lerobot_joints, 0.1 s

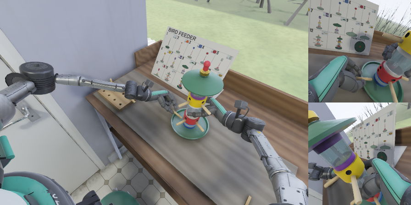R joints 93 21 -129 52 24 53 144, 581 -2 1074, -45 80 -40, 87 49 0, 44, tips 15 15 125, 24 72 125, 7 76 124, -10 43 56, -22 42 50. L joints 72 50 -92 92 59 -16 87, 581 84 997, 8 -77 -63, -99 -15 6, 8, tips 15 -30 125, 16 -63 126, 6 -44 75, -10 -40 66, -21 -39 60. Torso joints 365. Base. Camera 200 -159 1538, 48 47 -74, 69 -73 -1
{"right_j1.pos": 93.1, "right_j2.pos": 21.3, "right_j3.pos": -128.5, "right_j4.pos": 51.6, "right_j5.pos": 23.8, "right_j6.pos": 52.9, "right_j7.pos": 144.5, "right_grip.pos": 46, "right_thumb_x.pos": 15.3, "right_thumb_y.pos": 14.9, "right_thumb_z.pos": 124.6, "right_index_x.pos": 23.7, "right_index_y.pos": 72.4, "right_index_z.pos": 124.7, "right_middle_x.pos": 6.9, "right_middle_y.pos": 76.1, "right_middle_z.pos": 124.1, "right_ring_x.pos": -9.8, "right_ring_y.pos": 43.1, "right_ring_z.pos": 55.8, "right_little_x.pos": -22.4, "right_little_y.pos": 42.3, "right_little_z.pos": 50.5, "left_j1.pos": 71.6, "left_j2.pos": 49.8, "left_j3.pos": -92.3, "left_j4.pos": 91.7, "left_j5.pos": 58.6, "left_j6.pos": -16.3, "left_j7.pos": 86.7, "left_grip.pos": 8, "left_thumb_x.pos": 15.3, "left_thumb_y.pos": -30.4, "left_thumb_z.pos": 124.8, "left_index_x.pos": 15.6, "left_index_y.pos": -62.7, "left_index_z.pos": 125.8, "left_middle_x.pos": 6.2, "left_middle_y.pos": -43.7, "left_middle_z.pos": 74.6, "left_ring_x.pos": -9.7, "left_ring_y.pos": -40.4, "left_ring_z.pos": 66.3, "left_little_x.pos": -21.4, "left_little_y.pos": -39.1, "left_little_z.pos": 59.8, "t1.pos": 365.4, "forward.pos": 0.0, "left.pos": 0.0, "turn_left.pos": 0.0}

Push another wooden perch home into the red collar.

{"right_j1.pos": 93.0, "right_j2.pos": 21.2, "right_j3.pos": -128.5, "right_j4.pos": 51.3, "right_j5.pos": 23.8, "right_j6.pos": 53.1, "right_j7.pos": 144.4, "right_grip.pos": 30, "right_thumb_x.pos": 13.3, "right_thumb_y.pos": 33.9, "right_thumb_z.pos": 121.6, "right_index_x.pos": 22.9, "right_index_y.pos": 64.4, "right_index_z.pos": 123.0, "right_middle_x.pos": 6.4, "right_middle_y.pos": 67.1, "right_middle_z.pos": 121.4, "right_ring_x.pos": -9.9, "right_ring_y.pos": 42.3, "right_ring_z.pos": 56.5, "right_little_x.pos": -22.1, "right_little_y.pos": 42.3, "right_little_z.pos": 50.5, "left_j1.pos": 70.6, "left_j2.pos": 49.5, "left_j3.pos": -91.8, "left_j4.pos": 91.2, "left_j5.pos": 57.6, "left_j6.pos": -15.9, "left_j7.pos": 87.3, "left_grip.pos": 8, "left_thumb_x.pos": 15.2, "left_thumb_y.pos": -30.2, "left_thumb_z.pos": 124.9, "left_index_x.pos": 15.4, "left_index_y.pos": -62.4, "left_index_z.pos": 125.8, "left_middle_x.pos": 6.2, "left_middle_y.pos": -43.7, "left_middle_z.pos": 74.6, "left_ring_x.pos": -9.7, "left_ring_y.pos": -40.4, "left_ring_z.pos": 66.4, "left_little_x.pos": -21.2, "left_little_y.pos": -39.1, "left_little_z.pos": 59.9, "t1.pos": 365.4, "forward.pos": 0.0, "left.pos": 0.0, "turn_left.pos": 0.0}
